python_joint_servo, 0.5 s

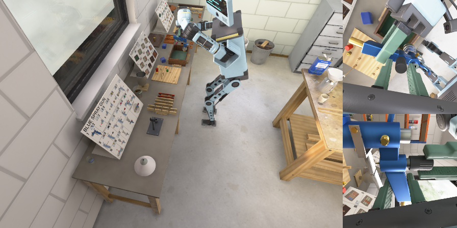R joints 72 44 -51 107 140 -37 6, 491 -47 1098, 8 99 6, -25 -3 97, 28. L joints 141 2 -96 79 119 -91 5, 451 -55 1140, 0 0 -100, -94 -34 0, 30. Torso joints 439. Base. Camera 255 1608 2079, 10 -60 -79, -98 -18 1
right.servo_j([1.260, 0.769, -0.899, 1.866, 2.451, -0.639, 0.102])
right.gripper.move(0.028)
left.servo_j([2.462, 0.043, -1.676, 1.385, 2.069, -1.583, 0.091])
left.gripper.move(0.030)
torso.move(0.439)
base.move(0.000, 0.000, 0.000)

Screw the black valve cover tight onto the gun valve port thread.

right.servo_j([1.265, 0.772, -0.900, 1.870, 2.452, -0.636, 0.111])
right.gripper.move(0.000)
left.servo_j([2.576, 0.025, -1.821, 1.393, 2.204, -1.477, 1.060])
